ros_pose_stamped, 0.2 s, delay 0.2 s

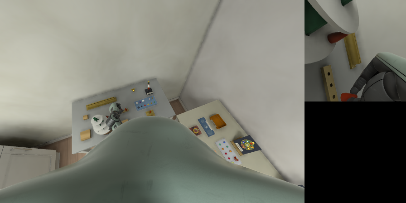R 490 282 877, 43 -34 -83, 69 73 6, 0, tips 19 42 148, 22 68 150, 8 54 76, -13 52 67. Base. Camera 97 0 1718, 49 0 -87, -1 -100 0
pose: {position: {x: 0.4900, y: 0.2822, z: 0.8770}, orientation: {x: 0.362, y: 0.887, z: -0.079, w: 0.277}}
gripper: {position: 0.0000}
thumb: {thumb_x: 0.0194, thumb_y: 0.0423, thumb_z: 0.1482}
index: {index_x: 0.0217, index_y: 0.0681, index_z: 0.1498}
middle: {middle_x: 0.0085, middle_y: 0.0544, middle_z: 0.0756}
ring: {ring_x: -0.0133, ring_y: 0.0520, ring_z: 0.0672}
base: {forward: 0.0000, left: 0.0000, turn_left: 0.000}

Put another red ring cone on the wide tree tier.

pose: {position: {x: 0.4330, y: 0.2854, z: 0.9404}, orientation: {x: 0.345, y: 0.890, z: -0.077, w: 0.289}}
gripper: {position: 0.0004}
thumb: {thumb_x: 0.0209, thumb_y: 0.0518, thumb_z: 0.1458}
index: {index_x: 0.0227, index_y: 0.0598, index_z: 0.1473}
middle: {middle_x: 0.0085, middle_y: 0.0545, middle_z: 0.0756}
ring: {ring_x: -0.0133, ring_y: 0.0521, ring_z: 0.0672}
